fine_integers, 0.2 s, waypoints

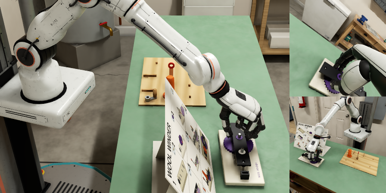R 787 26 57, 0 -1 -100, 96 27 0, 36, tips 21 38 176, 33 95 178, 9 96 178, -14 60 79, -31 60 72. Base. Camera 880 -1083 981, -29 76 -58, 94 34 -2
78730,2551,5728,18896,24982,-176,3644,2123,3776,17625,3314,9521,17794,896,9581,17772,-1403,6034,7935,-3129,5977,7192,0,0,0

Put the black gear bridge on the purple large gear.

78728,2578,5218,18900,24974,-166,2152,2266,5847,17091,3182,8433,17509,809,8518,17360,-1422,6064,7917,-3077,5974,7177,-12,-6,0
